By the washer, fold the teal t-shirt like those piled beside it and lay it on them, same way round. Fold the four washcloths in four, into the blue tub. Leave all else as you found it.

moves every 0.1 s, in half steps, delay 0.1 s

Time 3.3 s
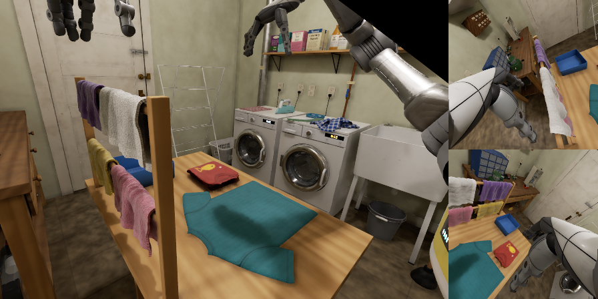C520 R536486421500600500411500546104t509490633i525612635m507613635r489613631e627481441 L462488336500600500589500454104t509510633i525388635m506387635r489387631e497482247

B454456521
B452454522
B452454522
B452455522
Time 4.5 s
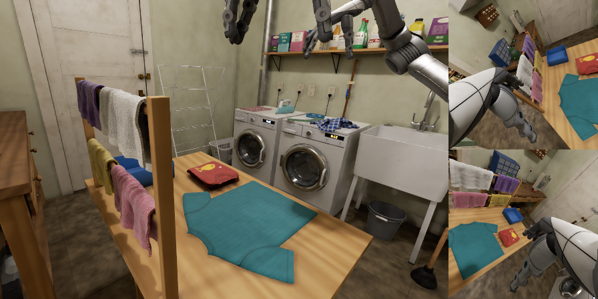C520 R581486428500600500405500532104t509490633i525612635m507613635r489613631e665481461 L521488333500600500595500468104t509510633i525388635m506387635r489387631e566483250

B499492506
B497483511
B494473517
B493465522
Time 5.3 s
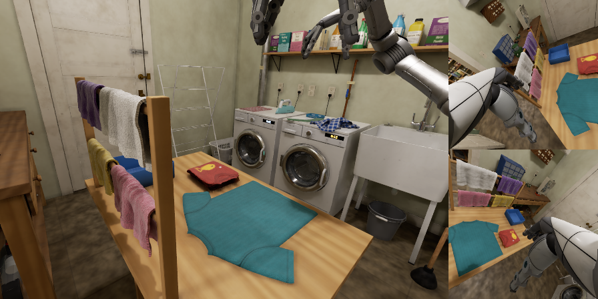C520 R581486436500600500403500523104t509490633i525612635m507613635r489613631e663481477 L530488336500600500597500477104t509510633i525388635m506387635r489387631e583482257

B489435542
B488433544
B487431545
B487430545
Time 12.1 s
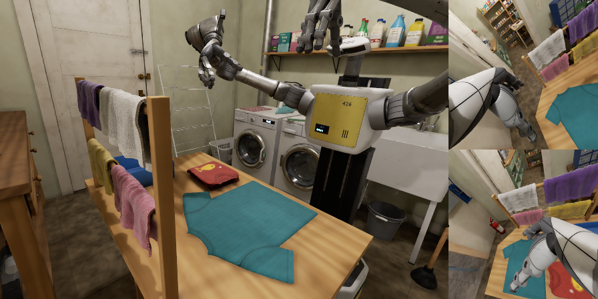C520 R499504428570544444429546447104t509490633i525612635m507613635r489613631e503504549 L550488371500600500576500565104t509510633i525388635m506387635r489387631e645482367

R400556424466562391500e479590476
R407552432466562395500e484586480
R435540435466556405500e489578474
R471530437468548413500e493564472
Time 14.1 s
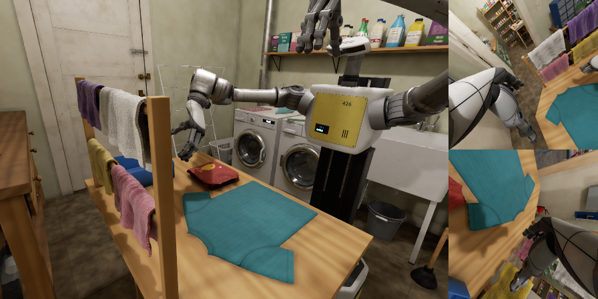C520 R466561418440579489556531423104t509490633i525612635m506613635r489613631e499528525 L550488371500600500576500565104t509510633i525388635m506387635r489387631e645482367

R525500545507518444500
R529492537505514450500
R529488531503512456500
R525486525503510462500
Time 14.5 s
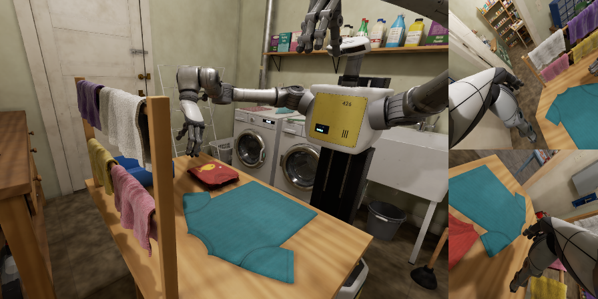C520 R472562427471596498555514418104t509490633i525612635m506613635r489613631e499528527 L550488371500600500576500565104t509510633i525388635m507387635r489387631e645482367

R522484520503506468500
R518486516503504474500
R514488512500502482500
R510492506500502490500
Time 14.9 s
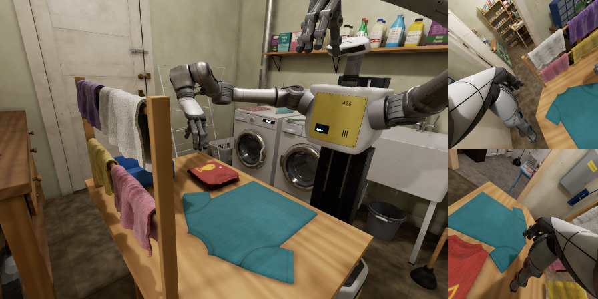C520 R477560431495600500552502415104t509490633i525612635m506613635r489613631e499528528 L550488371500600500576500565104t509510633i525388635m506387635r489387631e645482367

Re500494492
R504496500
hold
hold
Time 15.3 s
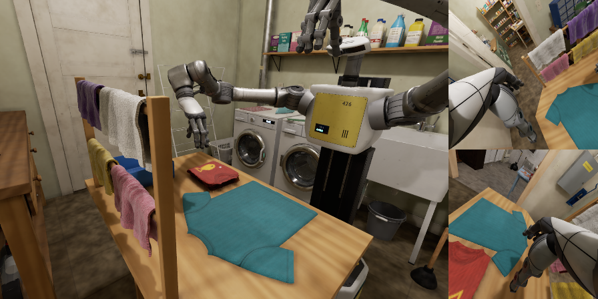C520 R478559432500600500552500414104t509490633i525612635m506613635r489613631e499527529 L550488371500600500576500565104t509510633i525388635m507387635r489387631e645482367

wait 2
R504498502
hold
R504498502
hold
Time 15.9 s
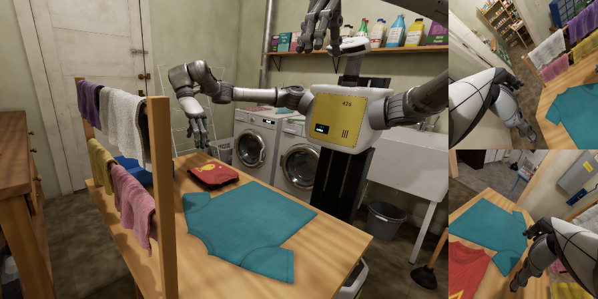C520 R479559432500600500552500414104t509490633i525612635m506613635r489613631e499527529 L550488371500600500576500565104t509510633i525388635m507387635r489387631e645482367

hold
R502502500t500501500i500499500m500499500r500499500 L504512514500506500500t500499500i500501500m500501500r500501500
R502508498500498500500t501504501i500496501m500496500r500496500 L505524528500510500500t501496501i500504501m500504500r500504500
R502514498t501507500i500493500m500492500r500493500 L507532536500514500500t501493501i500507501m500508500r500508500
R502514498500498500500t501509500i500491500m500490500r500490500 L507536538500516500500t501491500i500509500m500510500r500510500
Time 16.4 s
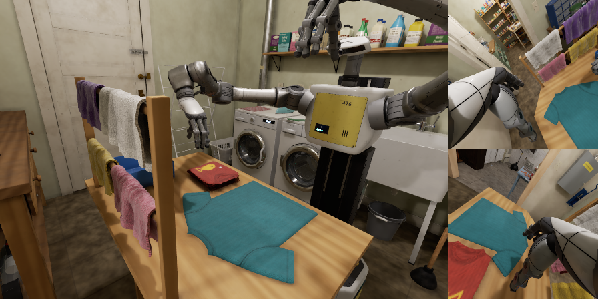C520 R479560432500600500552500415101t509493634i525610636m506610635r489610631e499528529 L550492374500600500579500561101t509507634i525390635m506390635r489389631e646484365

R502516498t502510500i500490500m500489500r500489500 L507538542500518500500t502490500i500510500m500511500r500510500
R502516496500498500500t502510500i500490500m500489500r500489500 L507542544502518500500t502490500i500510500m500511500r500510500
R500518496t502510500i500490500m500489500r500490500 L505546548502518500500t502490500i500510500m500511500r500511500
R500520496500498500500t502511500i500489500m500489500r500490500 L505550550502520500500t502490500i500510500m500511500r500511500
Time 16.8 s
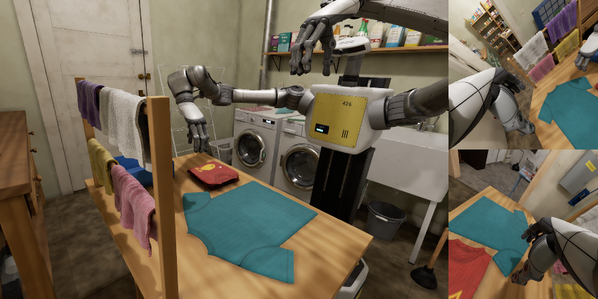C520 R478564431500600500553500415075t511505634i525596636m506596635r489597631e499530527 L551501383500600500586500550075t511495634i525403636m506404635r489403631e648489363

R500522496500496500500t502511500i500489500m500489500r500489500 L505552552500522500500t502490500i500510500m500510500r500511500
R502524496t502511500i500489500m500489500r500489500 L505556554500524500500t502490500i500510500m500511500r500511500
R502524496500498500500t502510501i500489500m500489500r500489500 L505560556502526500500t502490500i500510500m500511500r500511500
R500524496500498500500t501509501i500495500m500495500r500495500 L503562556502526500500t502491500i500506500m500505500r500505500
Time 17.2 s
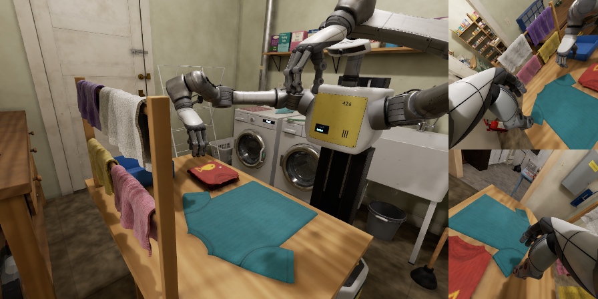C520 R478570430500600500555500417048t513519634i525582636m506582635r489583631e499533526 L552513395500600499594500535049t513482634i525416636m506418635r489417631e648495360

R500524496500496502500t500502500i500495500m500495500r500495500 L501564556502526500500t500498500i500506500m500505500r500505500
R500526496t500503500r500497500 L501568556502526500500t500498500e488536492
R500528496500498500500t500503499i500497500m500498500 L499570558500528500500t500501500m500501500
R500528496498496500500t501509498i500495499m500498499 L497570558500528500500t500492499i500505499m500502499
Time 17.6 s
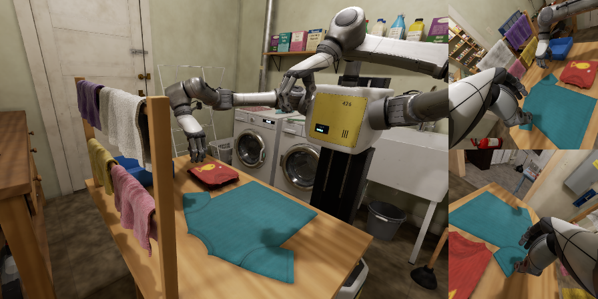C520 R478575429500600500557500418037t514524634i525576636m506576635r489577631e500535525 L552525405500600500598500519038t514477634i525423636m506423635r489423631e646501359

R500528496t500501500i500499500m500499500 L495574556502528500500t500499500i500501500m500501500
R500528494500496500500i500501500m501500500 L495574554502528500500m500501500
R500528494m500501500 L493574552500528500500t500501500i500498500
R500528496500498500500e502508480 L491576552500528500500
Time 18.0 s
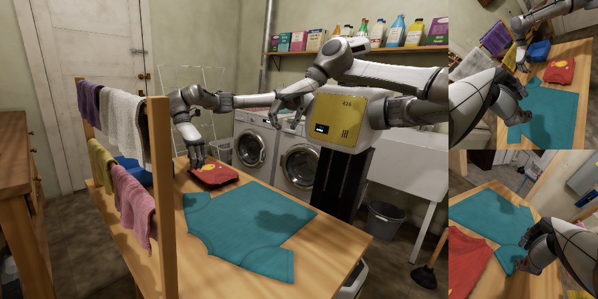C520 R477581428500600500559500419031t515527634i525574635m507575635r489576631e500539523 L551541417500600500600500498033t514475634i525425636m506425635r489424631e641511358

R500528496500496502500 L489576550502530502500t500499500
R500526494 L489576548502530502500
R502528494500496500500 L489576546500530500500
R500526496 L489574544500530500500
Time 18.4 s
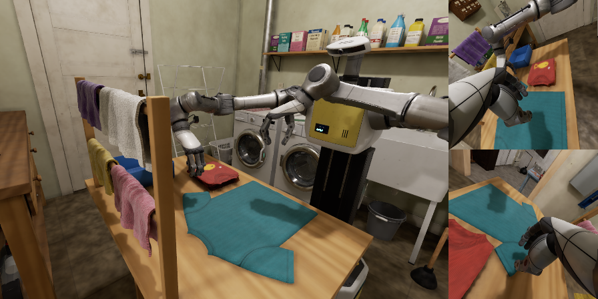C520 R476588426500600500561500421033t515526634i525575635m506576635r489576631e501541520 L548558428500600500597500476034t514474634i525424635m506425635r489424631e634523359

R500524496500498500500 L489572544502528500500
R502524496500498500500 L489572542502526500500
R502524496500496502500 L487570538500526502500
R500524496 L487566536500526502500
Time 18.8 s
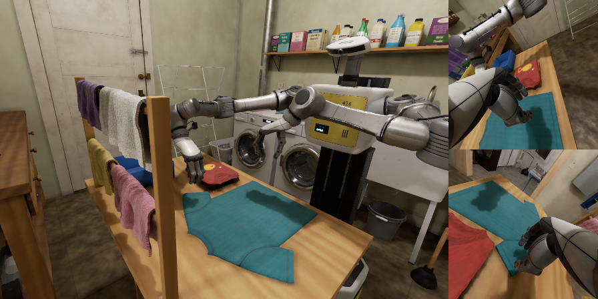C520 R476595425501600500563500422033t515526634i525575635m506576635r489576631e502545517 L545576438500600500589500454034t514474634i525424635m506425635r489424631e626537362

R500522496500498500500 L487564534500524502500e478536516
R502520496500498500500 L489562532500522500500e478536518
R502518496 L489556528500522500500e480534518
R502516496500498500500 L489554528502520500500e482534518
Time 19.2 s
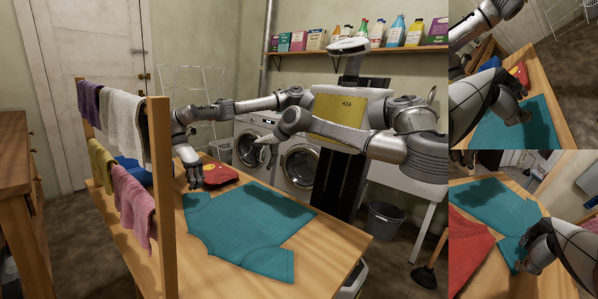C520 R475600424500600500564500423033t515526634i525575635m506576635r489576631e503547515 L542590445500600500579499438034t514474634i525424635m506425635r489424631e621545366

R502516496 L489552526502518500500e482530518
R502514498500498500500 L490546520500518502500
R502512498 L490540518500516502500
R502510498500498502500 L492534516500512502500
